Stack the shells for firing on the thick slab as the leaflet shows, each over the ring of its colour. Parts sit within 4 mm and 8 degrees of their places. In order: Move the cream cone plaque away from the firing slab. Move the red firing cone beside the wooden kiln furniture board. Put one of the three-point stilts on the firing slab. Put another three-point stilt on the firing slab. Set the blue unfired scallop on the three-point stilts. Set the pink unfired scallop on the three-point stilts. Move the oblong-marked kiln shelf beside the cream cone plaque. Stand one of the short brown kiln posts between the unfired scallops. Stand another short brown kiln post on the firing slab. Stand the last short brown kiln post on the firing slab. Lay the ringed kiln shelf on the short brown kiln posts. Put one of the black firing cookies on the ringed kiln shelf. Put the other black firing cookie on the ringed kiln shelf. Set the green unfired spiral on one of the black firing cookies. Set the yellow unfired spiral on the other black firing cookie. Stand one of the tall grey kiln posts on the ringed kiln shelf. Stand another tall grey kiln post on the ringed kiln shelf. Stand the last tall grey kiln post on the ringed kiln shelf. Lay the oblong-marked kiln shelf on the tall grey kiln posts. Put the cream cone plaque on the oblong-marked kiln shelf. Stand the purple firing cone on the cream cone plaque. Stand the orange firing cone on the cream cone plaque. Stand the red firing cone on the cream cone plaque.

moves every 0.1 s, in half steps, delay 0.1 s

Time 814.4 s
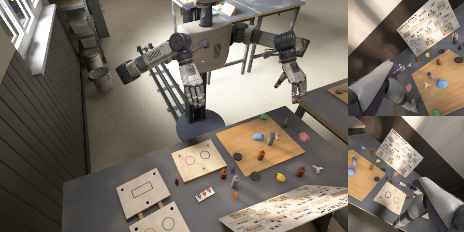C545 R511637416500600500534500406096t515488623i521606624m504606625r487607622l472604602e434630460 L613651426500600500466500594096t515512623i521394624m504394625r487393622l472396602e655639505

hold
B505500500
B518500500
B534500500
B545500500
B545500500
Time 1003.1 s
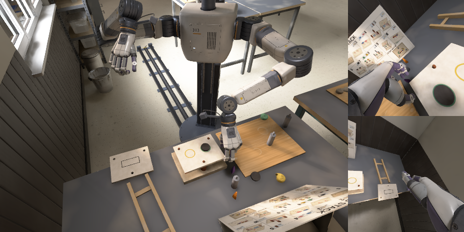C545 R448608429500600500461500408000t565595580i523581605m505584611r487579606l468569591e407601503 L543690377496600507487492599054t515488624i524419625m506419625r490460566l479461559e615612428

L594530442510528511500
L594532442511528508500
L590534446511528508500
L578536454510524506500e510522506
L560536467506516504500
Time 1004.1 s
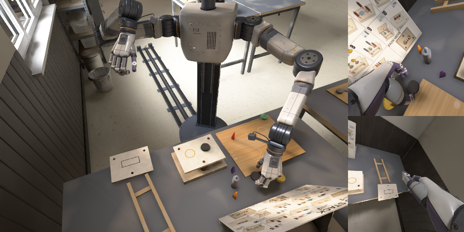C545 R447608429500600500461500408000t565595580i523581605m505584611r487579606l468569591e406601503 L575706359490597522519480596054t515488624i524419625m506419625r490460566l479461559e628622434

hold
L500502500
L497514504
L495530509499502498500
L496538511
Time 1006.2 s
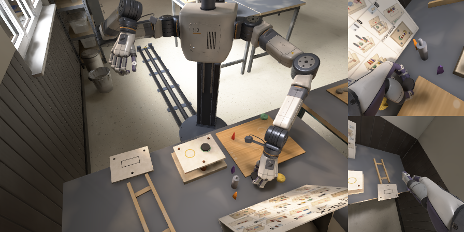C545 R447608429500600500461500408000t565595580i523581605m505584611r487579606l468569591e406601503 L574713361491597522519480596034t515478624i524429625m506428625r490460561l479460555e627625434

L500490500
L500470500r500499497l500499498
L493440499
L480412505e513452500
L458406513497494499500t500491498r500499499l500499498
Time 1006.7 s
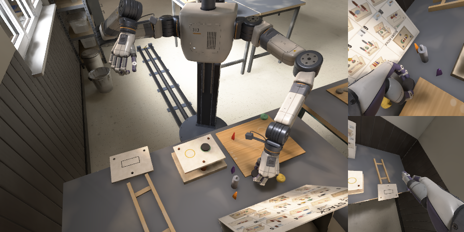C545 R448608429500600500461500408000t565595580i523581605m505584611r487579606l468569591e406601503 L573706361491597522519480596034t515478624i524429625m506428625r490459557l478459552e629622434

L432420524495486498500
L406446531491478495500
L393468535490476494500r500498499
L385484537490474494500e430486469
L383490538490474494500e414488468
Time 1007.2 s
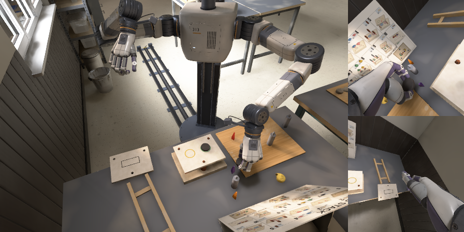C545 R448608429500600500461500408000t565595580i523581605m505584611r487579606l468569591e406601503 L553690368492599514504486599034t515478624i524429625m506428625r490458556l478458551e625613432

L385490537490476494500e403492468
L383490538490476494500e393496471
L383490538490476494500
L381490539492474493500
L385494537492474493500e369508495
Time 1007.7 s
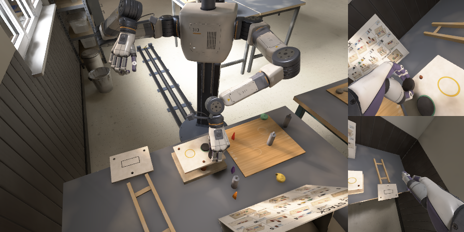C545 R448608429500600500461500408000t565595580i523581605m505584611r487579606l468569591e407601503 L524688377495600504482495598034t515478624i524429625m506428625r490457556l478458550e600611425

L392502533493474490500e364510507
L414510528494480492500
L441522519
L471524509
hold
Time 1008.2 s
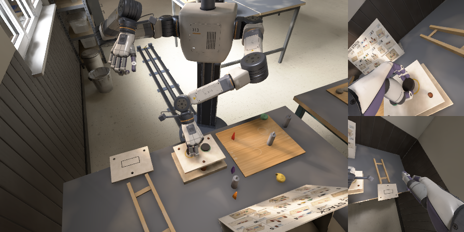C545 R447608429500600500461500408000t565595580i523581605m505584611r487579606l468569591e407601503 L502690384501600499466501594034t515478624i524429625m506428625r490457556l478458550e571615426

hold
L500500500
hold
hold
L500500500497500499500
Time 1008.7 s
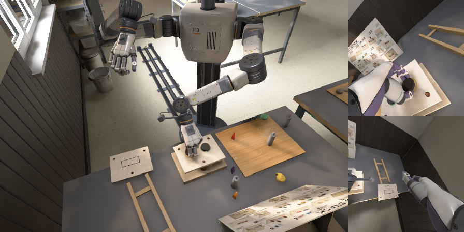C545 R447608429500600500461500408000t565595580i523581605m505584611r487579606l468569591e407601503 L501691384500600499467501594034t515478624i524429625m506428625r490457556l478458550e570616427

L498504501496500500500
L498508501494500501500
L498512501496500500500
hold
Lt500494499m500503499
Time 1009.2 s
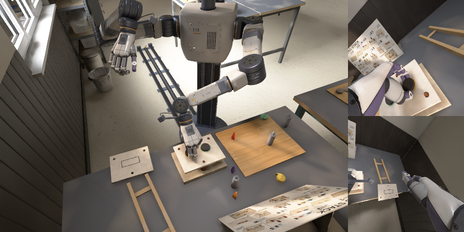C545 R447608429500600500461500408000t565595580i523581605m505584611r487579606l468569591e406601503 L501693384501600495467505594034t515478624i524429625m506428625r490457556l478458550e569617427

Lt500498500i500501500m500501500
Lt500501500i500499500m500499500
Lt500503500i500496500m500497500
Lt500505500i500494500m500495500
Lt500507500i500492500m500493500r500502504l500502504
Li500495500m500495500l500501503
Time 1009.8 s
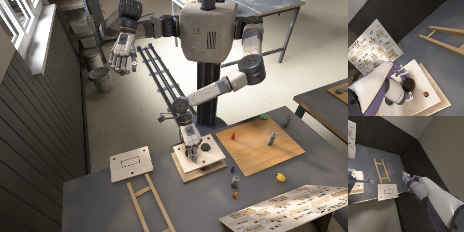C545 R447608429500600500461500408000t565595580i523581605m505584611r487579606l468569591e406601503 L501693384501600495467505594041t515481624i524425625m506425625r490457556l478458550e569617427

Lt500503500r500502507l501502506
Lr500500504l501501503
Lr500500504l501502503
Ll500501503
Lr500500502l500500503
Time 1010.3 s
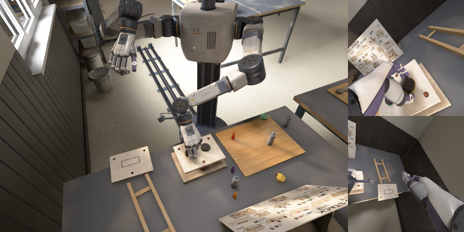C545 R447608429500600500461500408000t565595580i523581605m505584611r487579606l468569591e406601503 L501693384501600495467505594051t515486624i524421625m506420625r490459563l479461557e569617427

Lr500500502l500500502
hold
Lr500501501
hold
L506492504t500502500i500498500m500498500
L516478510
L527472516500506500500
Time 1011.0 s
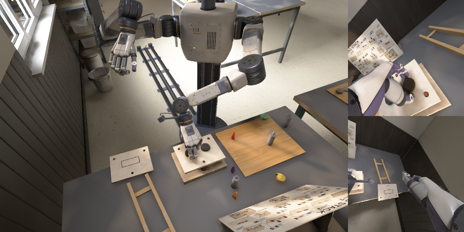C545 R447608429500600500461500408000t565595580i523581605m505584611r487579606l468569591e406601503 L501693384501600495467505594051t515486624i524420625m506420625r490460566l479461559e570617427

L535478519500516500500
L542490522500528500500e566472489
L542498524502536499500
L548500526502540499500
L555502532502540499500
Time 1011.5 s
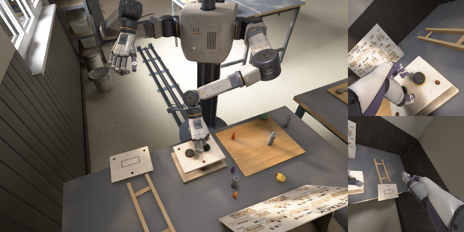C545 R448608429500600500461500408000t565595580i523581605m505584611r487579606l468569591e407602503 L510688389500600495483505598054t515488624i524419625m506419625r490460566l479461559e583611424

L564502536502540499500
L564502538502540499500e598482511
L564500538501542502500e599480517
L564502538502542499500
L564502538502540499500
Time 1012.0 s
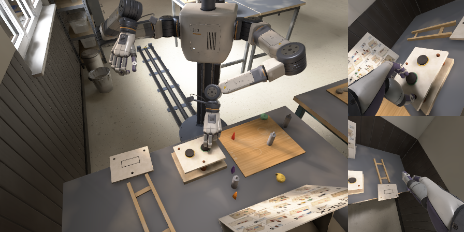C545 R448608429500600500461500408000t565595580i523581605m505584611r487579606l468569591e407602503 L525689398499600496519504598054t515488624i524419625m506419625r490460566l479461559e607607426

L564504538502540499500
L564502536502540499500
L564502536502542499500
L562502537503540501500e588504551
L564502538500540500500e589504557
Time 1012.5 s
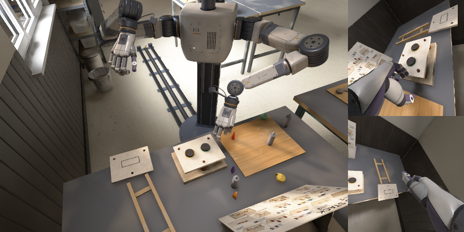C545 R448608429500600500461500408000t565595580i523581605m505584611r487579606l468569591e407602503 L541689408499600497552503585054t515488624i524419625m506419625r490460566l479461559e630605435

L564502538502540499500e585508562
L564502538502542499500e581512568
L564504538502542499500e576516572
L564504538500542500500e568514574
L562502537500540500500e555512569
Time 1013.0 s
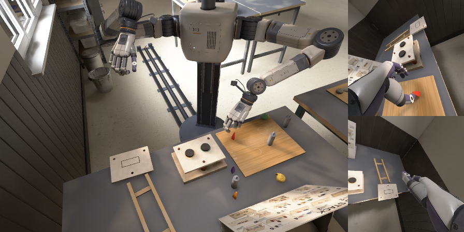C545 R447608429500600500461500408000t565595580i523581605m505584611r487579606l468569591e406602503 L558690417498600499579502561054t515488624i524419625m506419625r490460566l479461559e651608451

L562502537501540497500e550516569
L563502539501542497500e546516569
L564502538501544497500
L562502537500542500500
L562502537500542500500
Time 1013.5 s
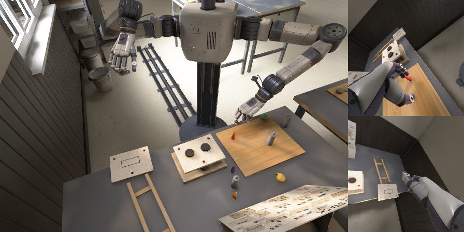C545 R447608429500600500461500408000t565595580i523581605m505584611r487579606l468569591e406601503 L574690427499600500595501530054t515488624i524419625m506419625r490460566l479461559e665611468

L563502539502542499500
L563502539502544499500
L564502541500544500500
L563502539500542500500
L563502539499542498500
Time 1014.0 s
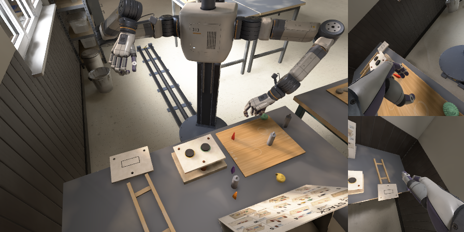C545 R447608429500600500461500408000t565595580i523581605m505584611r487579606l468569591e406601503 L590690436499600500600501495054t515488624i524419625m506419625r490460566l479461559e671613482

L562502537499542498500
L555504532499542498500
L541504525501542497500
L536514520501536497500
L541530525502524499500
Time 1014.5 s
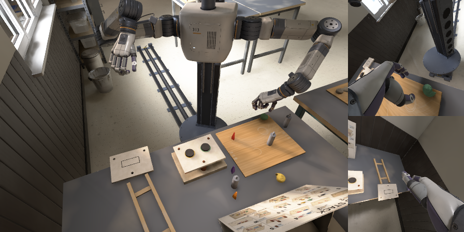C545 R448608429500600500461500408000t565595580i523581605m505584611r487579606l468569591e406601503 L604691445500600499591500459054t515488624i524419625m506419625r490460566l479461559e673614490

L541544525500512500500
L526548517
L510540506499502498500
hold
L499506498
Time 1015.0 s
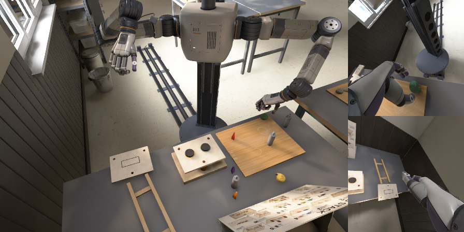C545 R448608429500600500461500408000t565595580i523581605m505584611r487579606l468569591e406601503 L611700450500600499586500449054t515488624i524419625m506419625r490460566l479461559e673614490

hold
hold
hold
hold
L500512500
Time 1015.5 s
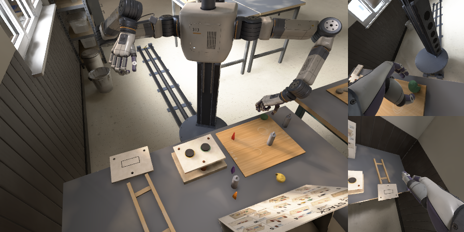C545 R448608429500600500461500408000t565595580i523581605m505584611r487579606l468569591e406601503 L611701450500600499586499449054t515488624i524419625m506419625r490460566l479461559e673614490

L500524500
L500536500501500502500
L499540498
L500538500
L500530500
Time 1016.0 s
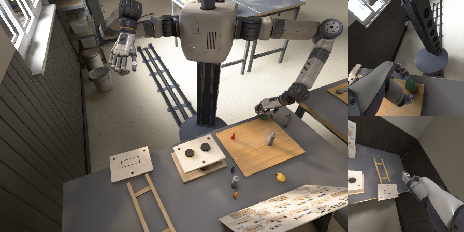C545 R448608429500600500461500408000t565595580i523581605m505584611r487579606l468569591e406601503 L611708449500600500586500449054t515488624i524419625m506419625r490460566l479461559e672614486

L501518502
hold
hold
Lt500493500i500506500m500506500
Lt500487500i500512500m500512500
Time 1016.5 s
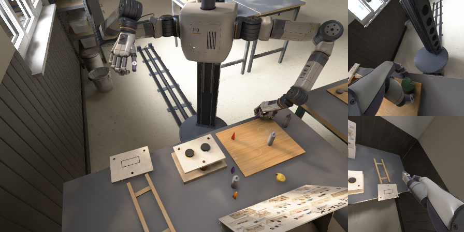C545 R448608429500600500461500408000t565595580i523581605m505584611r487579606l468569591e406601503 L611712449500600500586500449054t515488624i524419625m506419625r490460566l479461559e671614483

Li500512500m500512500
Lt500489500i500512500m500512500
Lt500502500i500502500m500499500
Lt500497499m500501499
Lt501492498i499501499m500502498r500500497l501499498
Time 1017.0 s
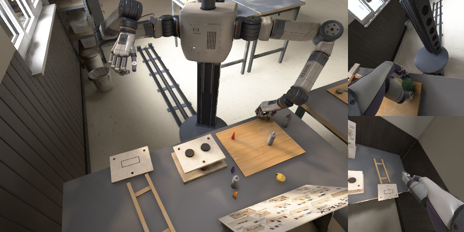C545 R447608429500600500461500408000t565595580i523581605m505584611r487579606l468569591e406601503 L611712449500600500586500449035t515480625i524431626m506429626r490460566l479461559e671614483

hold
Li499504499m500504499l501499497
Lr500500497
Ll500500498
Lr500500497l500500498
L496490497
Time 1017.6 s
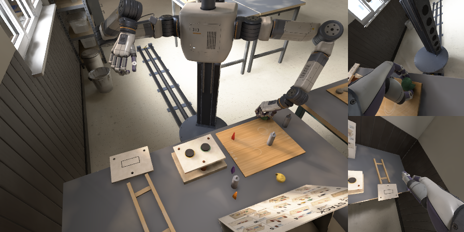C545 R447608429500600500461500408000t565595580i523581605m505584611r487579606l468569591e406601503 L611712449500600500586500449033t515478624i523430625m506429625r491460561l479460556e671614483

L489474492t500493499r499499498l500499498
L481466487500494500500
L476472487500486500500
L477482484502476499500r500499498l500499499
L480490485502468499500
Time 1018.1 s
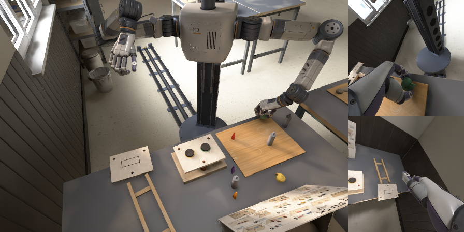C545 R447608429500600500461500408000t565595580i523581605m505584611r487579606l468569591e406601503 L608706447500600500588500453033t515478624i523430625m506429625r490459559l479459553e671614484

L474492483500462500500
L468492480498460501500
L461490474498458501500
L459488473500460500500
L459488473500460500500
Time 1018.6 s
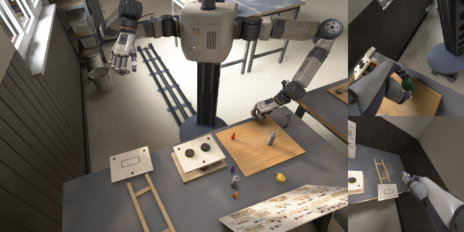C545 R448608429500600500461500408000t565595580i523581605m505584611r487579606l468569591e406601503 L601704442500600500599500483033t515478624i523430625m506429625r490458557l478459552e671614485

L460490472500460500500
L460490472500460500500
L461490474500460500500
L459488475500458500500
L459488473500458500500
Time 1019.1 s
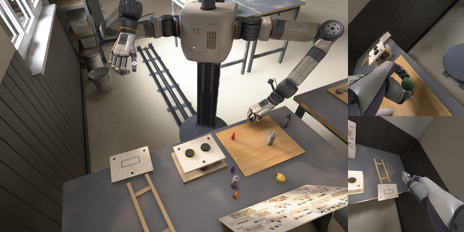C545 R448608429500600500461500408000t565595580i523581605m505584611r487579606l468569591e406601503 L591701436500600500598500517033t515478624i523430625m506429625r490458557l478459552e670614482

L460488472500458500500
L460490472500458500500
L461490474500458500500
L459490475498460501500
L460488472498458501500
